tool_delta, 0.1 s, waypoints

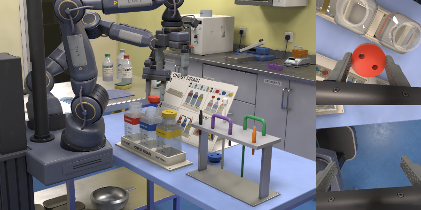R 45 264 1410, 0 100 0, 63 0 -78, 110. L -9 461 1833, -6 99 -10, -86 0 51, 56. Base. Camera 1534, 0 26 97, 100 -1 0

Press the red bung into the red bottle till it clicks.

R500501500500500500500 L529545482502500478491 B500500500
